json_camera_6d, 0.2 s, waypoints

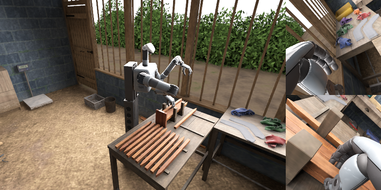R 307 123 1808, 1 90 45, 78 27 -56, 28, tips 17 26 123, 26 70 125, 6 70 124, -15 69 121. L 538 -251 1984, 17 92 35, -88 -1 47, 32, tips 17 -23 123, 26 -71 125, 6 -71 124, -15 -72 121. Base. Camera 1815, 0 -90 -44
{"right": {"position": [0.307, 0.123, 1.808], "rotation": [0.623, -0.352, 0.698, 0.782, 0.274, -0.560], "gripper": 0.028, "thumb": [0.017, 0.026, 0.123], "index": [0.026, 0.070, 0.125], "middle": [0.006, 0.070, 0.124], "ring": [-0.015, 0.069, 0.121]}, "left": {"position": [0.538, -0.251, 1.984], "rotation": [-0.434, 0.393, -0.810, -0.884, -0.014, 0.467], "gripper": 0.032, "thumb": [0.017, -0.023, 0.123], "index": [0.026, -0.071, 0.125], "middle": [0.006, -0.071, 0.124], "ring": [-0.015, -0.072, 0.121]}, "base": [0.000, 0.000, 0.000]}

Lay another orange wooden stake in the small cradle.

{"right": {"position": [0.307, 0.107, 1.801], "rotation": [0.627, -0.351, 0.695, 0.779, 0.275, -0.563], "gripper": 0.029, "thumb": [0.017, 0.024, 0.123], "index": [0.026, 0.071, 0.125], "middle": [0.006, 0.071, 0.124], "ring": [-0.014, 0.070, 0.121]}, "left": {"position": [0.538, -0.251, 1.984], "rotation": [-0.434, 0.393, -0.810, -0.884, -0.014, 0.467], "gripper": 0.032, "thumb": [0.017, -0.022, 0.123], "index": [0.025, -0.071, 0.125], "middle": [0.006, -0.071, 0.124], "ring": [-0.015, -0.072, 0.121]}, "base": [0.000, 0.000, 0.000]}
